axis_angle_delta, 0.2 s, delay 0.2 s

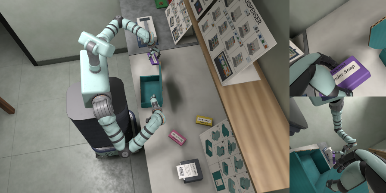R 382 -140 142, 20 55 -81, -12 84 53, 28, tips 13 19 105, 17 59 105, 3 60 105. L 445 241 113, -36 -24 -90, -89 -19 40, 55, tips 13 -6 104, 18 -73 105, 4 -73 105. Base. Camera 256 -870 1526, 4 49 -87, 99 -16 -4

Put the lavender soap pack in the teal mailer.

right position: 0.0 0.0 0.0; gripper: 2.8; thumb: 0.0 0.0 0.0; index: 0.0 -0.1 0.0; middle: 0.0 0.0 0.0
left position: -7.3 -4.1 2.1; rotation: -0.31 0.24 -0.92 17.4; gripper: 4.0; thumb: 0.1 -1.9 -0.2; index: 0.0 1.2 -0.1; middle: 0.0 0.8 -0.1
base: 0.0 0.0 0.0
